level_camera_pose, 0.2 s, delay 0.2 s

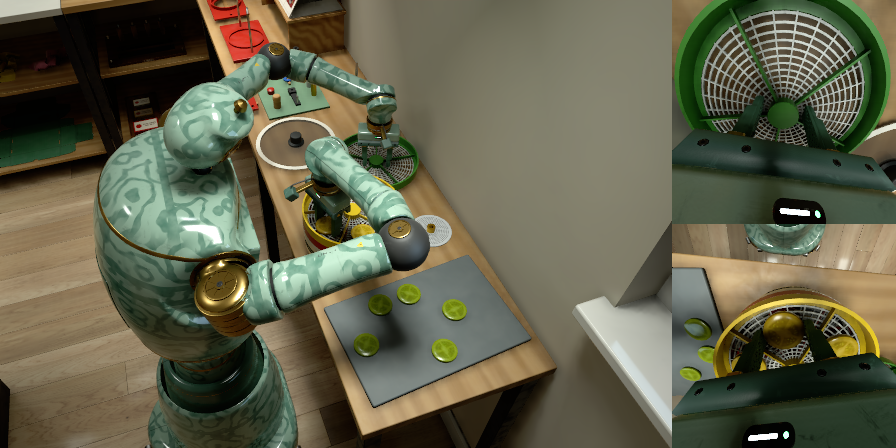R -21 986 881, -1 100 1, -60 -1 80, 54. L 115 1086 1205, 0 100 -1, -100 0 6, 54. Base. Camera 1107, 0 75 67, 100 0 0
R495746470499600501440499580054 L529771551500600499400500506054 B500500500

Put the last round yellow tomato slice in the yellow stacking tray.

R495746470499600501440499580060 L529772551500600499400500506026
